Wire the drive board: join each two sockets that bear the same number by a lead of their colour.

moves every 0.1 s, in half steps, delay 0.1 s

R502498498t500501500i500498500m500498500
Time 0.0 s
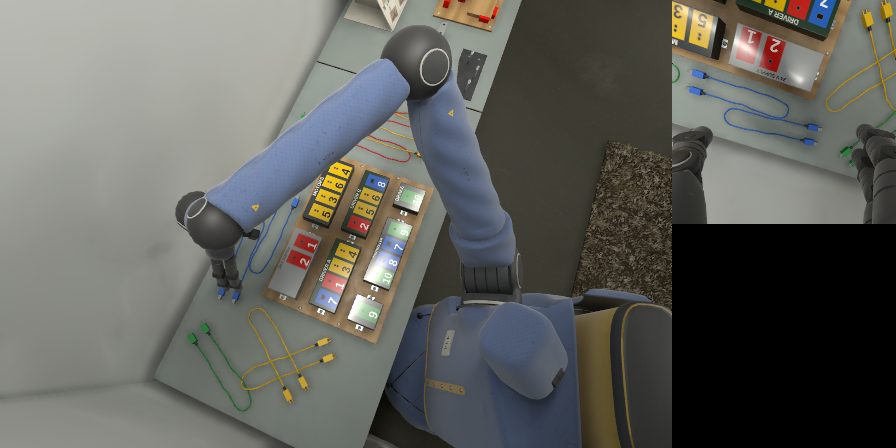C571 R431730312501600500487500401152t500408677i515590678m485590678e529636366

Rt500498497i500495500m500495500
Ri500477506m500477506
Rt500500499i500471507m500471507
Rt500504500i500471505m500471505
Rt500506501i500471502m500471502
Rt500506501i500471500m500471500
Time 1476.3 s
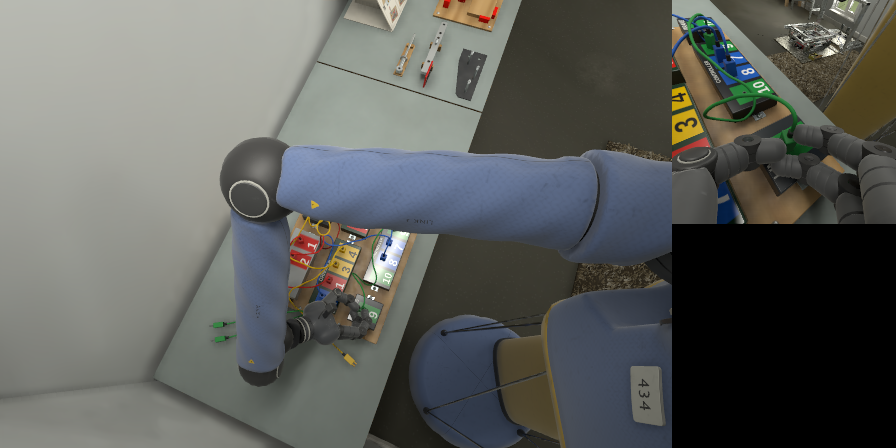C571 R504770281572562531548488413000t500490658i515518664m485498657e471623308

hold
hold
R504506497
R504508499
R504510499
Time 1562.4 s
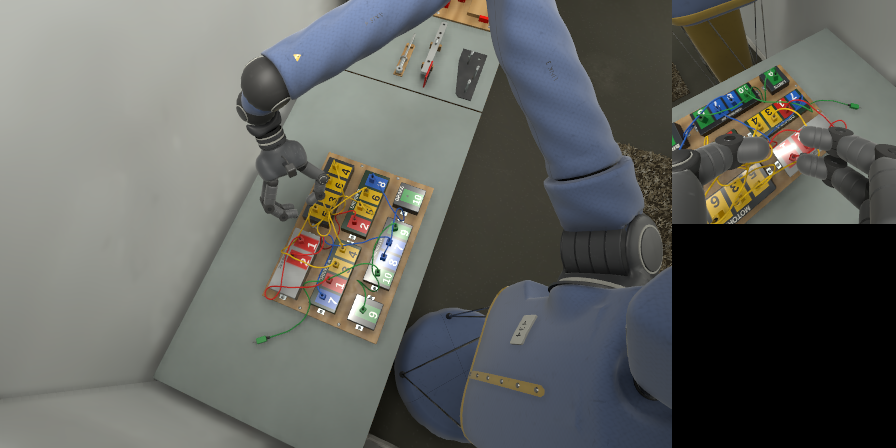C571 R470716331526583451413498451028t500474658i515524660m485524660e557615404

R481498435519472521500
R481500435517472521500
R479502437515472523500
R479502437515472525500
R479502439513472526500e477470456
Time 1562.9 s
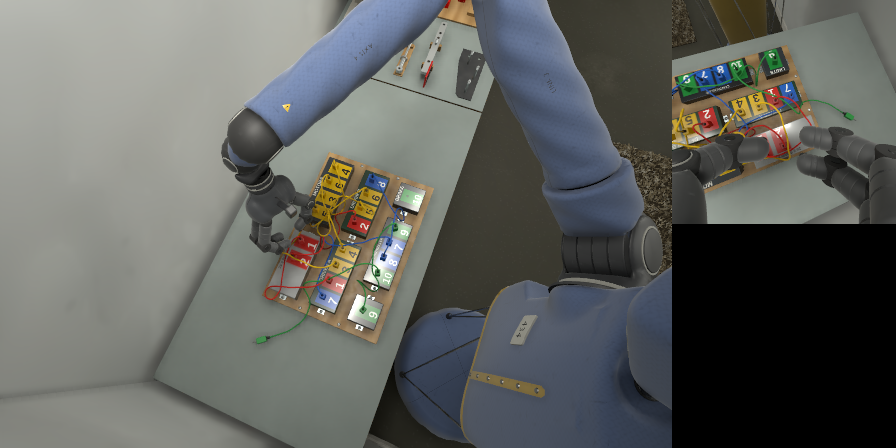C571 R464717315520593470430492429028t500474658i515524660m485524660e547604389

R481504437513472526500
R482504442511474524500
R488502462506484517500
hold
hold
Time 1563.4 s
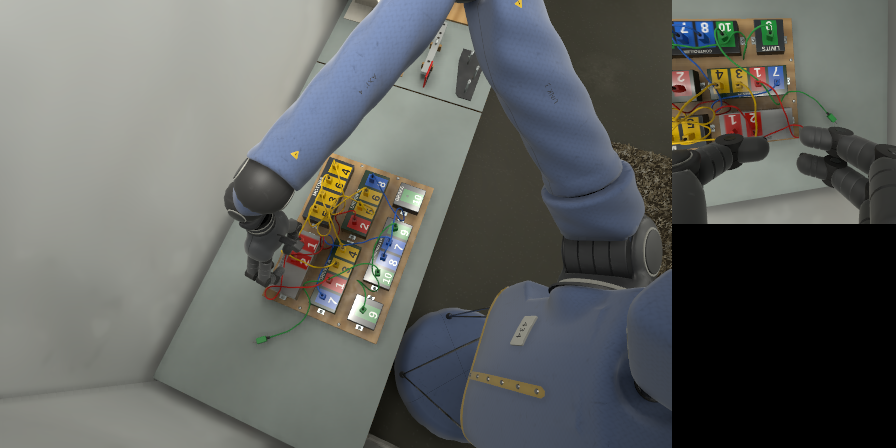C571 R459719302506598483450488414028t500474658i515524660m485524660e542598379

hold
hold
hold
hold
R501498496
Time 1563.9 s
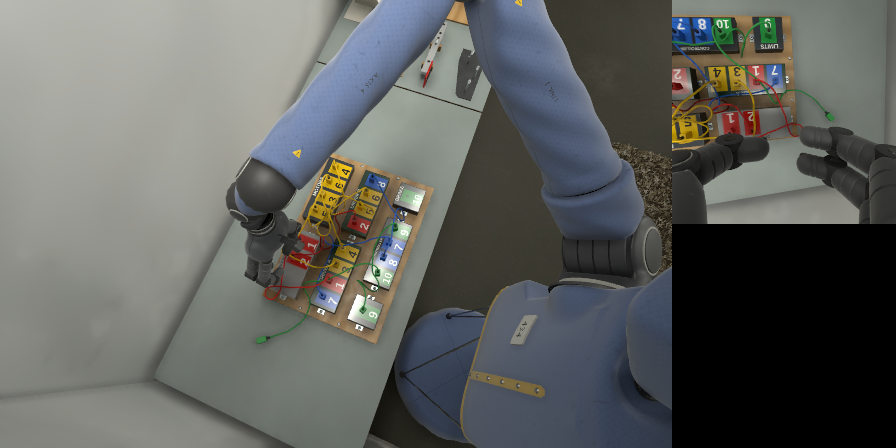C571 R459719302505598482450487414028t500474658i515524660m485524660e542598380

hold
hold
R488504470504492507500
R476512442507484515500e468494462
R471516426508478521500e465490456
R473514430507476525500e472494465
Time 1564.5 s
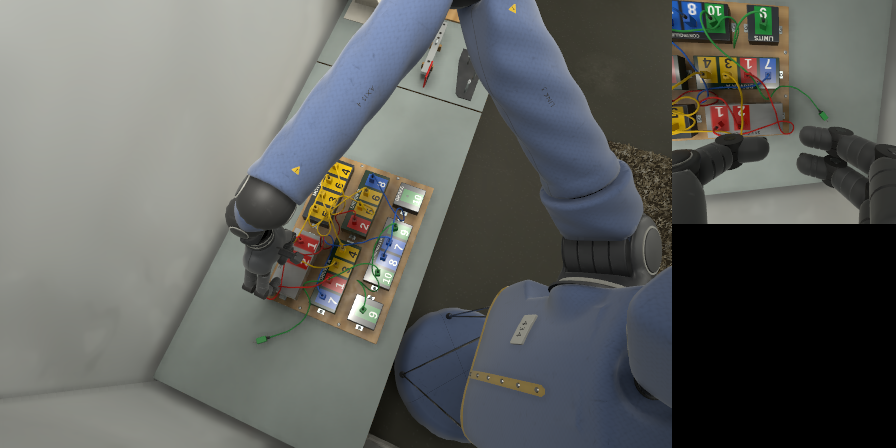C571 R456721295500599485458486410028t500474658i515524660m485524660e539597376

R477514439506476527500e479500478
R481518447504474528500e482504483
R480520451504474528500
R480524453502474528500
R480526453500474529500
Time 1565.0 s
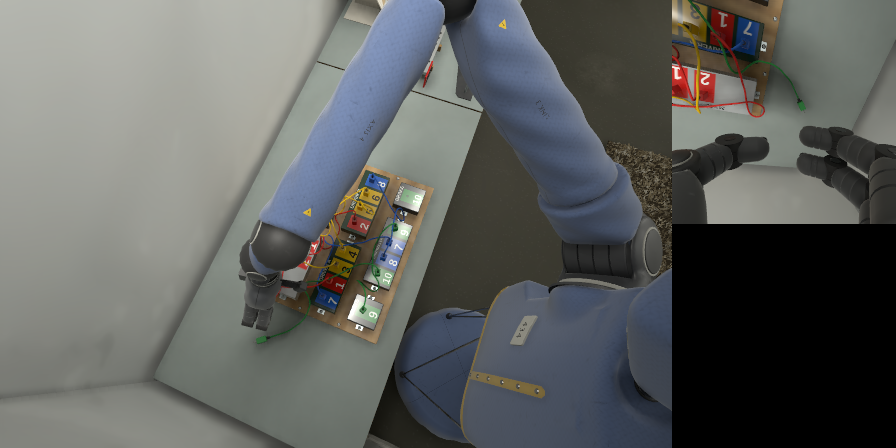C571 R449726281480597487482483403028t500474658i515524660m485524660e533596368

R483530457499474527500
R484534460499476527500e482530510
R482538463497476527500e480534514
R485544464495474527500
R485548466495474527500
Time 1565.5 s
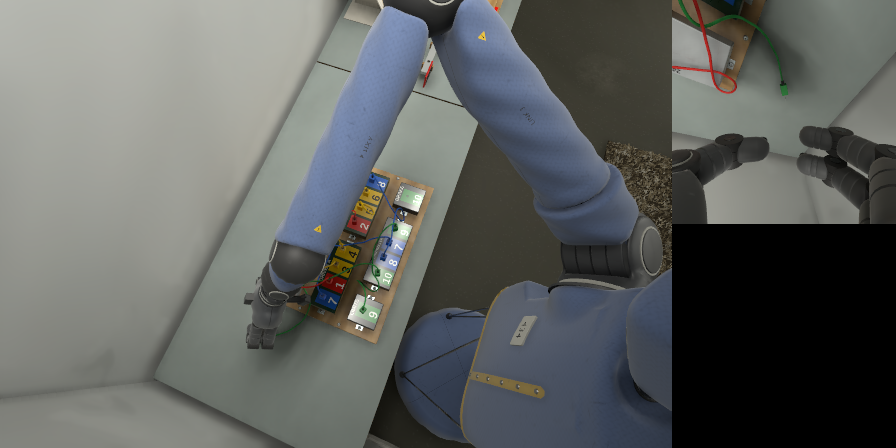C571 R444735270462590479509481402028t500474658i515524660m485524660e528602368

R484558473493476526500
R485562477493478524500e476582544
R488560482494482520500e479576539
R491546487495486515500e486564531
R496528493
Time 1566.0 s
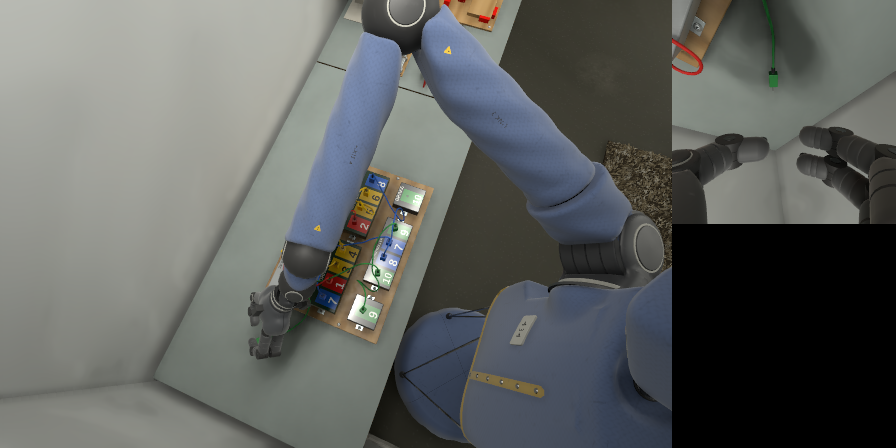C571 R440750264450580466531480407028t500474658i515524660m485524660e521618375

hold
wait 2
R502498498
hold
hold
R500498500
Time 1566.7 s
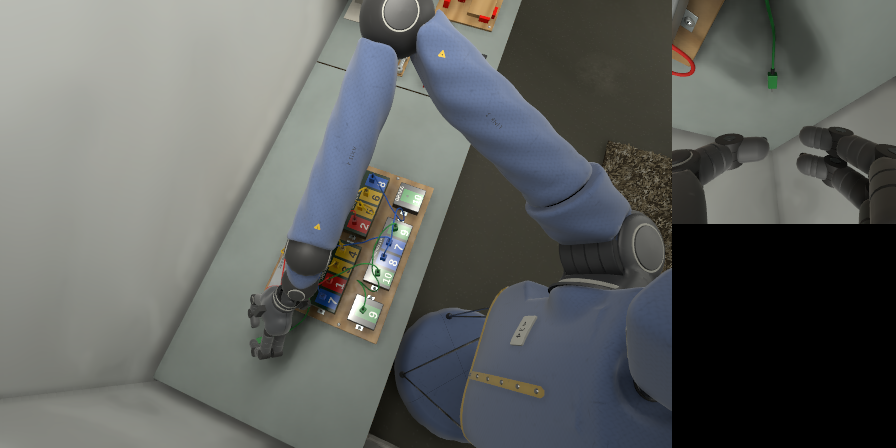C571 R439752263449578464533480408028t500474658i515524660m485524660e520623377

hold
R502498498
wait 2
R499528494500498502500t500501499i500499499m500499499
R496560493t500504499i500497499m500497499e472554502
R496584491t500501499i500499499m500498499e463568499
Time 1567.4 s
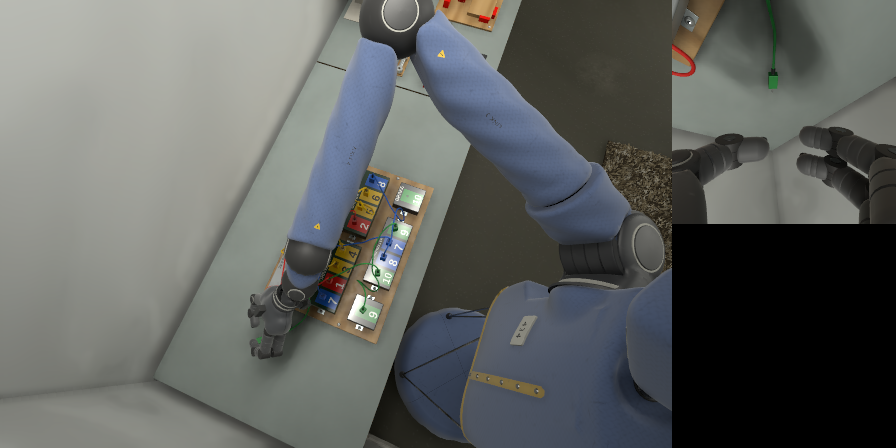C571 R439754263449578464534480408027t500474658i515524660m485524660e519624377

R496588491t500503499i500497499m500497499e465570501
R498580490t500500501i500500501m500500501e469568500
R499562494i500500501m500501501
R499546494e489564518
R501534494e498574531
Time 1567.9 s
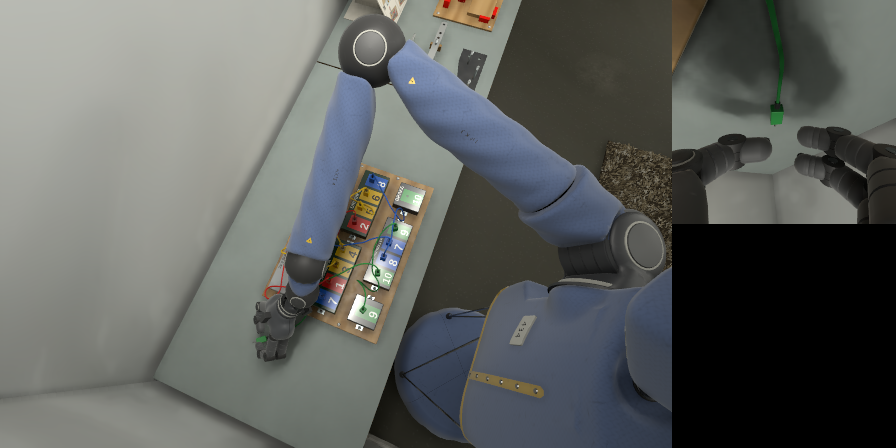C571 R438775262449578464534480408023t500476658i515522660m485522660e511640376

R499518496
R500504498
hold
hold
R502504500
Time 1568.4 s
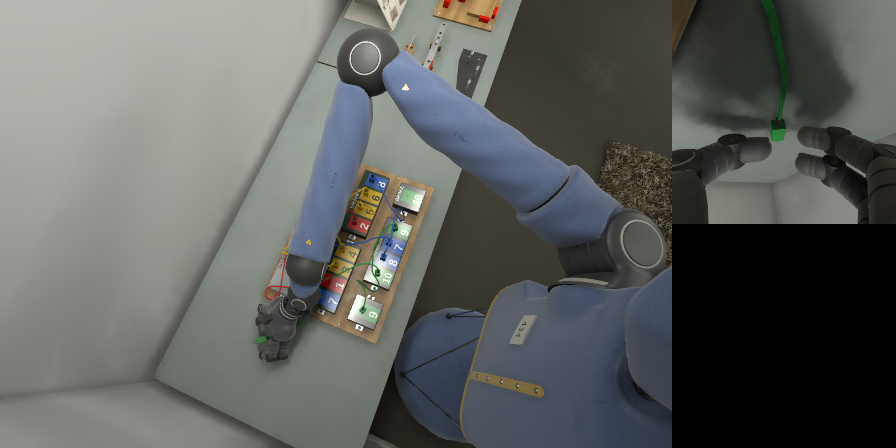C571 R438780261449578464535480408024t500476659i515522660m485523660e510650379

R504512501498500500500
R502516502
R500516500
R497512496
R496508493
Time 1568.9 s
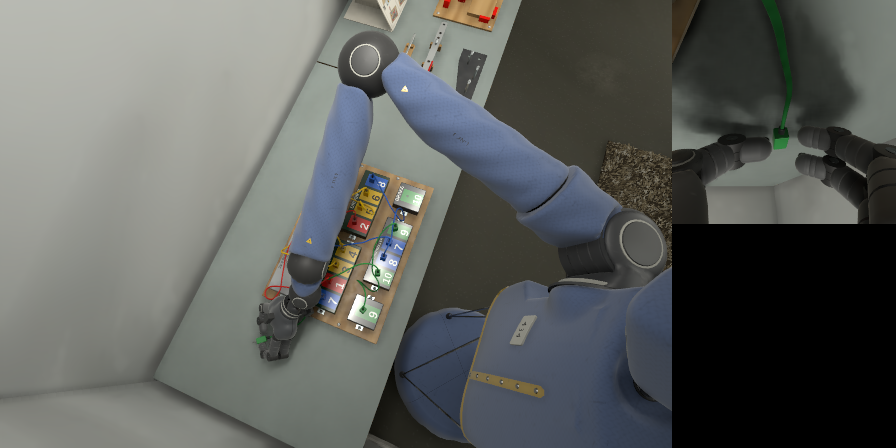C571 R438783262449578463534479408024t500476659i515522660m485523660e510653380

R495502495
R497500496
R500502498
hold
R502502498
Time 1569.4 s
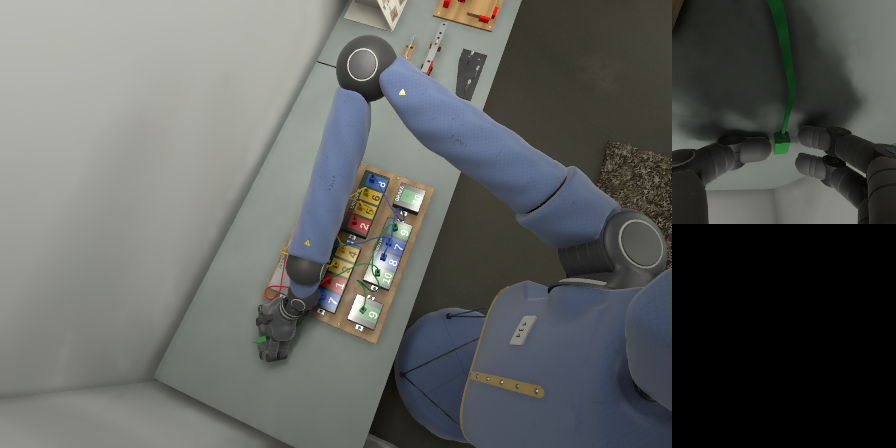C571 R437785261449578463535479409024t500476659i515522660m485523660e509655380

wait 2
R502498498t500505500i500495500m500495500
R502496498
Ri500495500m500495500
Rt500503500i500495500m500495500
Rt500503500i500495500m500495500
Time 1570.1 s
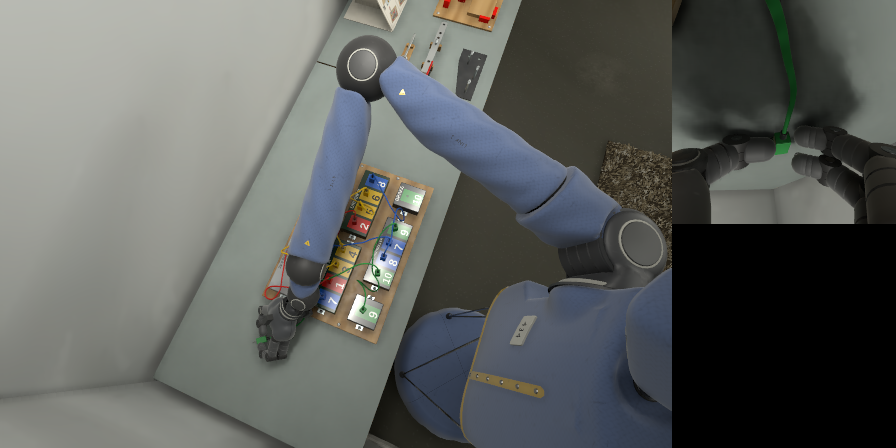C571 R437784261449578463534479409015t500481659i515518660m485518660e509655380

R500498498t500503500m500495500
Rt500504500i500495500m500494500
Rt500499500i500500501m500495500
Rm500494499
Rt500501498i500499499m500499499
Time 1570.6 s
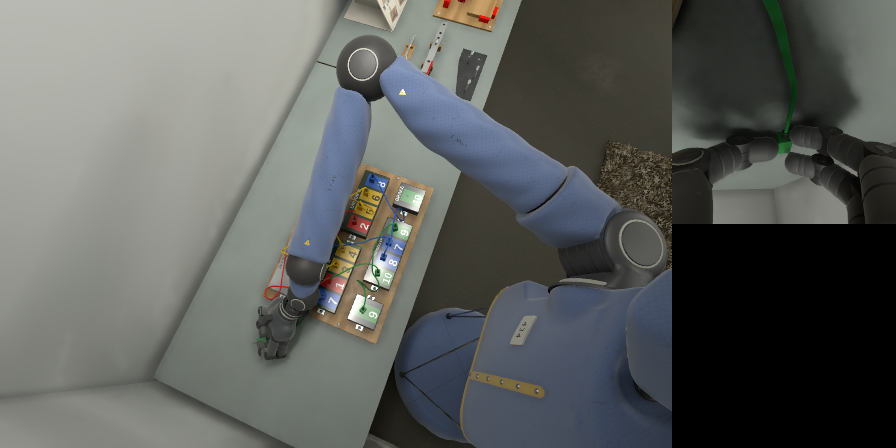C571 R437784261449578463535479409007t500483659i515515660m485511661e509654380

Rt500505497i500496498m500498498
Rt500508496i500494497m500497497
hold
Rt500508496i500493497m500497498
Ri500492497
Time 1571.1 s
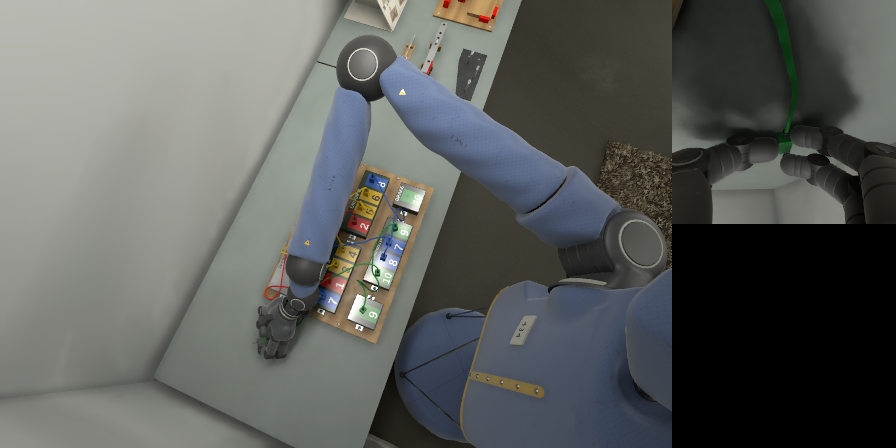C571 R437784261449578463535479408005t500484658i515516660m485507658e509654380

R501498496t500511494i500489495m500496498
R501496496t500516490i500484492m500492496
R501492496t500517488i500482490m500492495e499492496
R502488498t500517489i500480489m500493497e502488498
R502484498t500512494i500480489m500497500e505492503
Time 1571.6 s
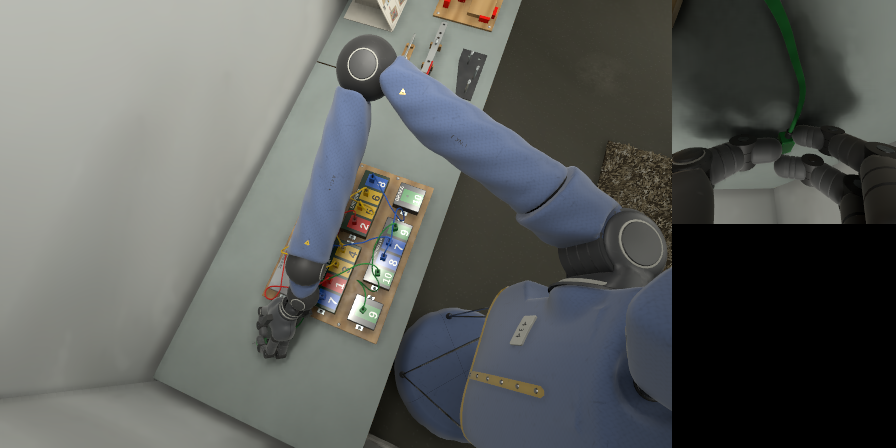C571 R437784261449578463535479408000t500488657i515518662m485501654e509653379

R502484498t500509496i500484492m500500501
R502480498t500507497i500486493m500501502
R502474498
R500466498
R500460498
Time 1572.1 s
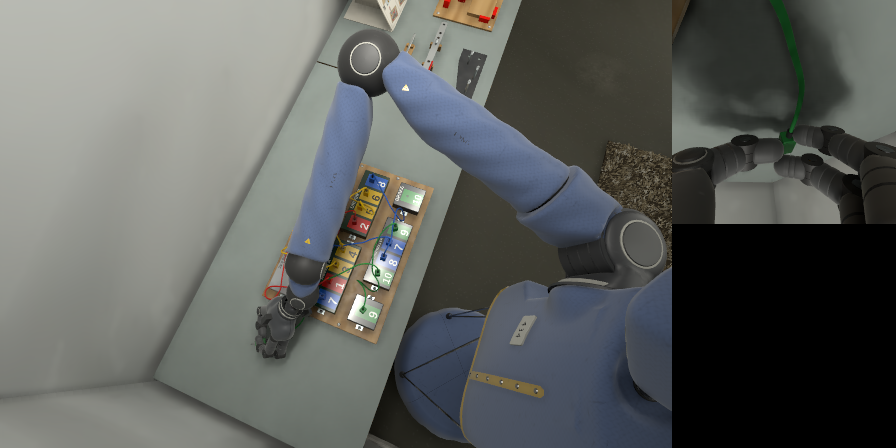C571 R437779261449578463535479409000t500488658i515518663m485501656e510650380

R499462496e508472498
Re504482497
hold
R502498498
hold
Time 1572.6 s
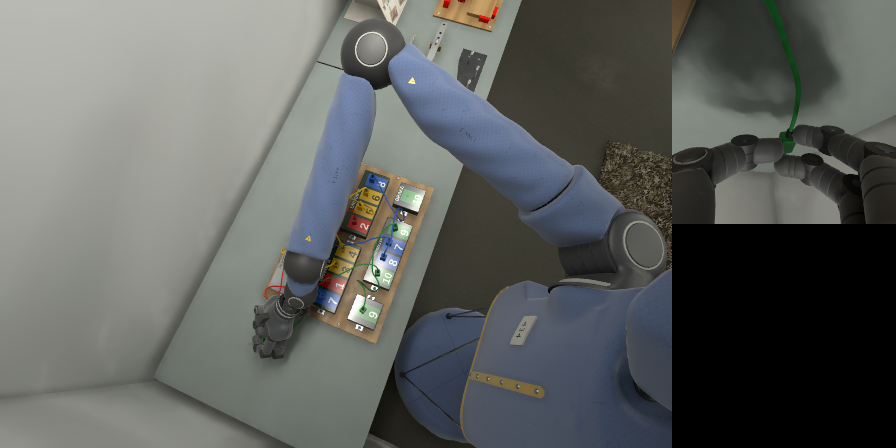C571 R437773261449578463535479408000t500488658i515518663m485501656e512645379

hold
R514472491502502498500
R525444483501506496500
R536422476501510494500t500509495i500485492m500499499e510432478
R541418473502514491500e510418467
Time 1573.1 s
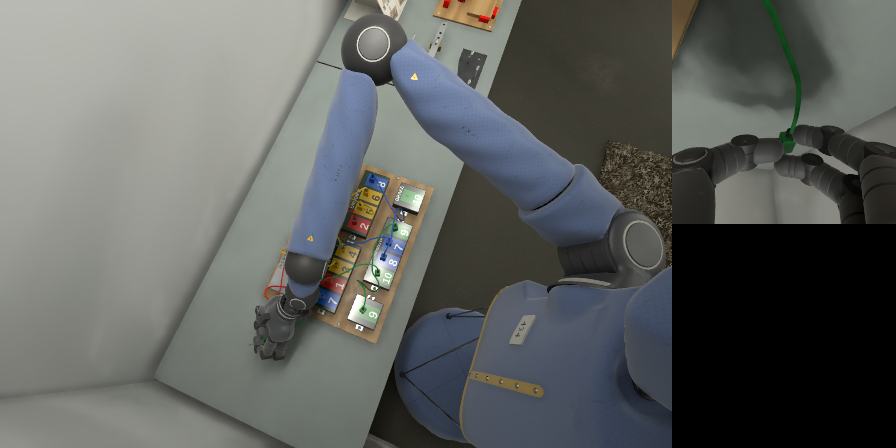C571 R439768260449578464533479408000t500488658i515518663m485501656e513640378

R547416472502518487500t500510494i500483491m500498499e510414457
R549420470501520485500t500512492i500482490m500497498e511416455
R549422470501520485500t500514491i500480489m500495497e512416451
R553422469501522485500t500515490i500478488m500494497e516416450
R555422468501522484500t500517489i500477487m500493496e520418449
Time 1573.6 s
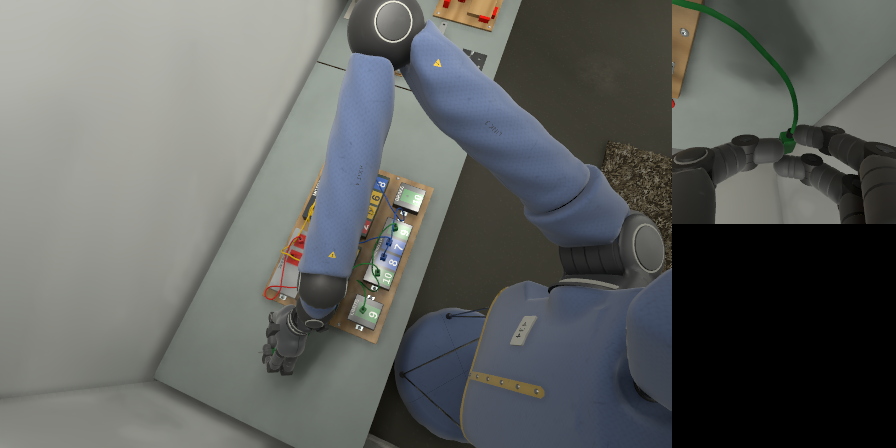C571 R451747254452583472516477404000t500489658i515518664m485501656e516618368

R557426468500524482500i500476486m500493496e523424452
R557426468498526482500m500493496e526428456
R557426470498526482500e531434463
R558424476496528480500e536440476
R558422484494528479500e545446489
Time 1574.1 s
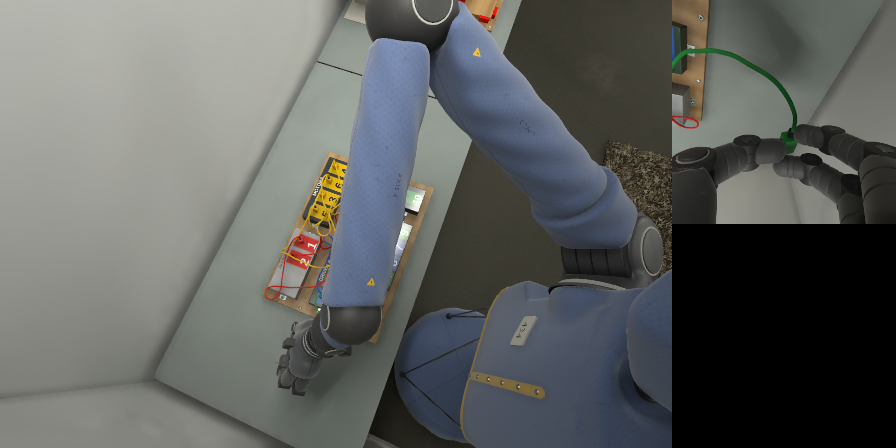C571 R466729247459589481491476403000t500490657i515519665m485500656e523598355

R557422499494530481500e551454508
R554426514494530481500e554466526
R547434529492528481500e556478544
R536446538492524481500e552488553
R520466529495516487500e534498538
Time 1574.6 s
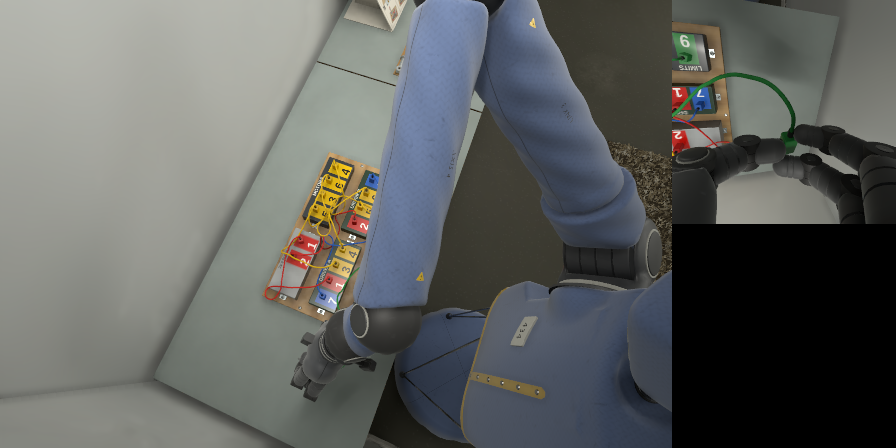C571 R480710249470594485463474411000t500490657i515519665m485500656e536586358

R508486509e512504518
R501498496
Rt500513492i500477487m500494497
Rt500510494i500480489m500497499
Rt500507496i500483491m500499500
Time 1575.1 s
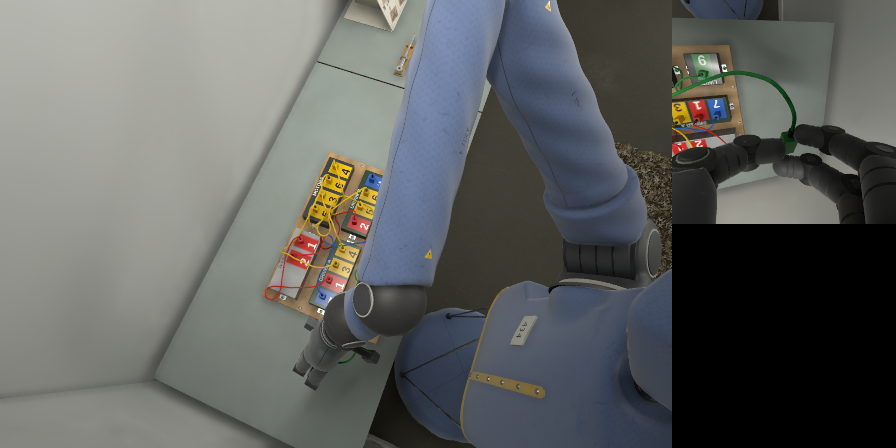C571 R482706253474596485455475414000t500490657i515519665m485500656e540585362

hold
R502498498
hold
hold
hold
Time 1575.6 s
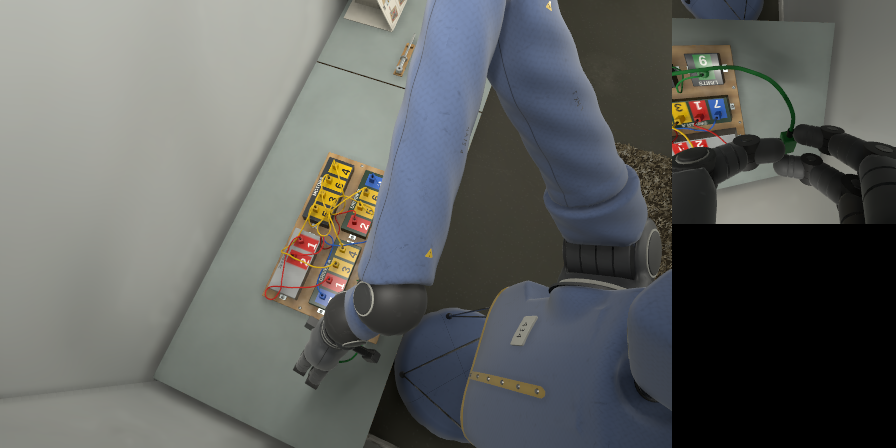C571 R483706254474596485455475414000t500489658i515518665m485501657e540585362

hold
hold
hold
hold
hold
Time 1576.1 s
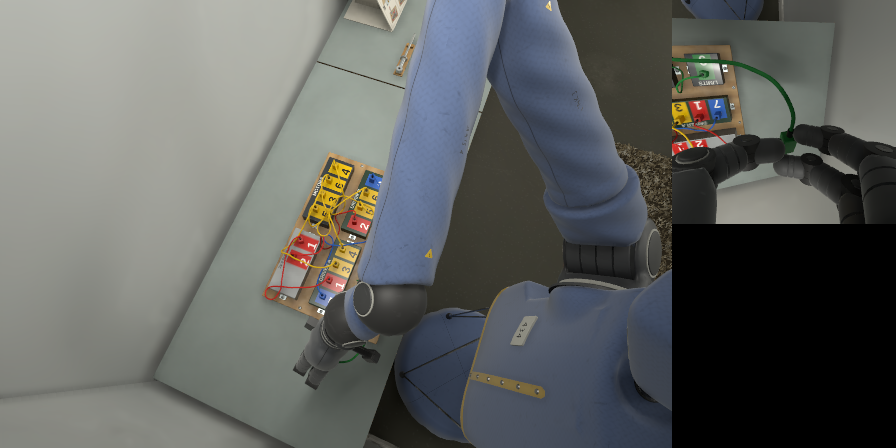C571 R483706254474596485455475414000t500489658i515518665m485501657e540585362

hold
R511484526495512495500
R519472555492524489500
R522466577487530486500t500509495i500483491e562520585
R519468582487530484500e566524584
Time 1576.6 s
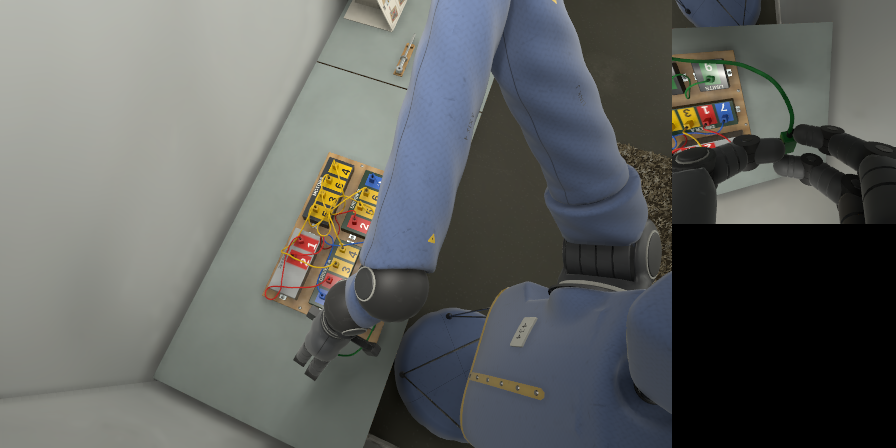C571 R484703259477596484448474419000t500489658i515518665m485501657e545587369

R519470582487532484500t500510494i500481490m500497499e569530586
R518476580487532484500t500509495i500483490m500498499e568536584
R520478580485532485500t500510493i500481489m500497498e572542585
R523480581485530487500t500510494e576546584
R527484582485530487500t500508496i500484491m500499500e580552584
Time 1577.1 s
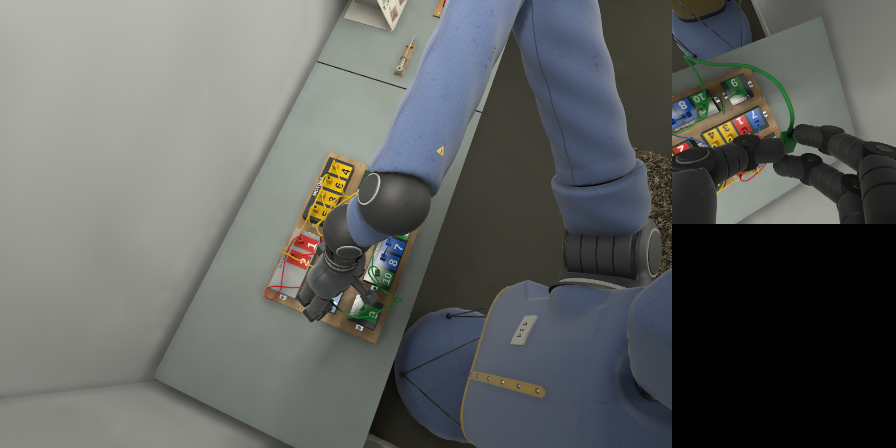C571 R489696281484596477424473441000t500489658i515518665m485500657e563594391

R527486580483530489500t500509495i500483490m500498499e583556579
R527490580482532489500t500508495e589562578
R529494582482532489500t500508495i500484491m500499499e595566575
R533500581482530491500e596572568
R535502581482530491500e601578565
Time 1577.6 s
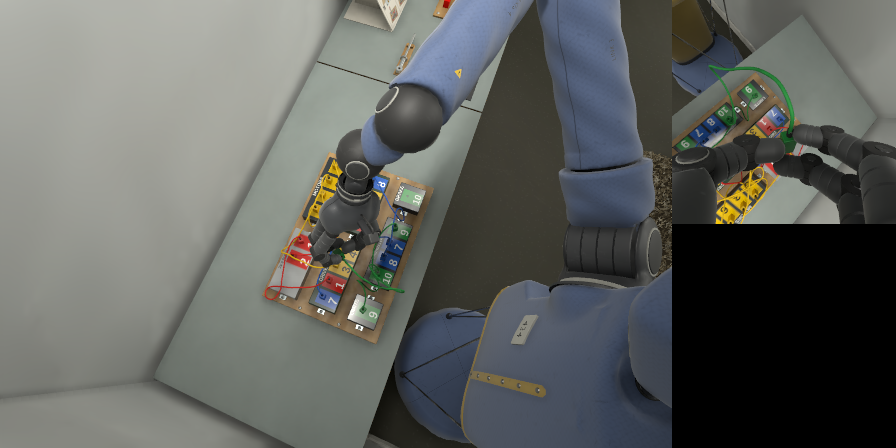C571 R495694303486593466409475468000t500489658i515518665m485501657e585609412

R536508578480532494500e608584560
R538514576481532496500e613590554
R542520577481530496500e616596548
R544526575481530496500e619600541
R545534572481530498500e623608534
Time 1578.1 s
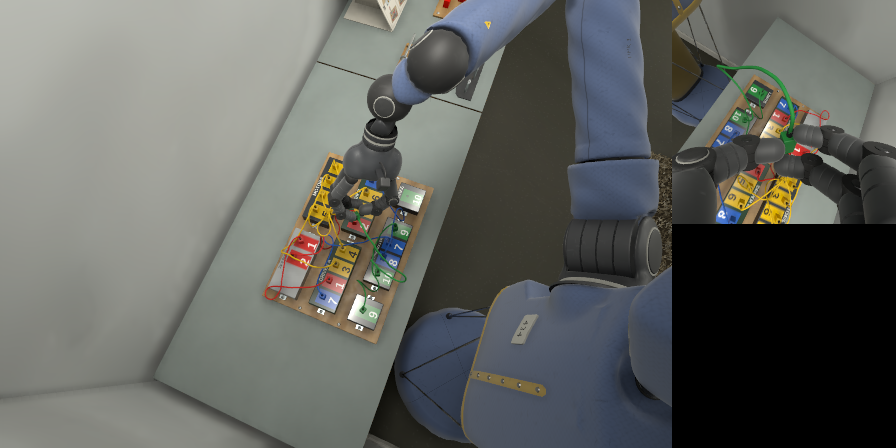C571 R504697324480587454403477500000t500489658i515518665m485501657e613630428

R547540570482532500500e628616525
R550546567480532500500e631622512
R551550561480530502500
R550554555482528502500
R551558551484526503500
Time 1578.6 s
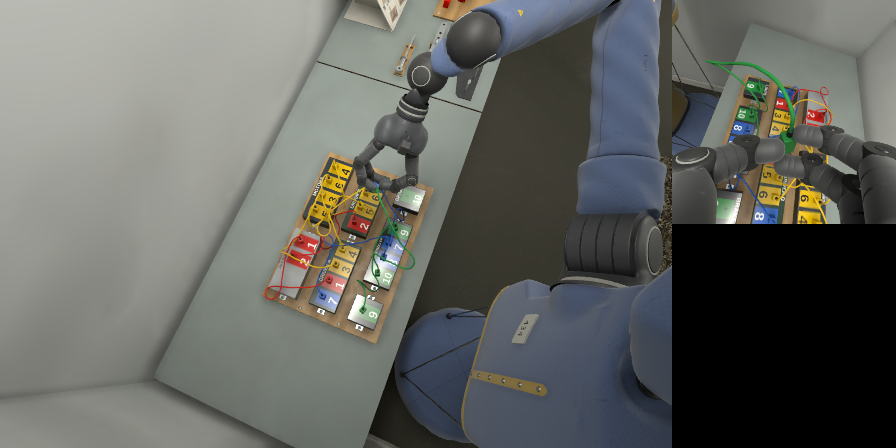C571 R516708343466577446407480531000t500489658i515518665m485501657e645659433

R550562545484526503500
R551566541485526505500
R552570536485526505500e622614447
R552574534485524505500e619614435
R549576529487522505500e610608429
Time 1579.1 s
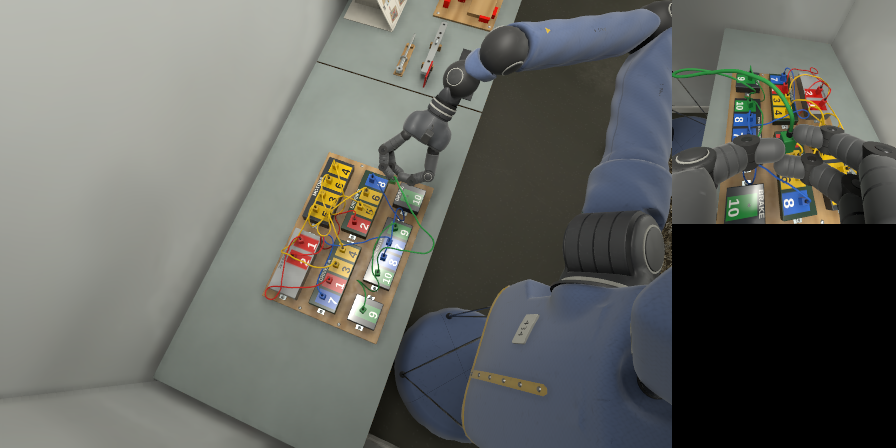C571 R528725356451568445418484554000t500489658i515518665m485501657e676689425

R546580523489522506500
R540582518491522506500
R536586517491520506500e584564422
R529584512491516506500t500510494i500482490m500497499e573560426
R524580507493514506500t500512493i500480489m500496498e558548435
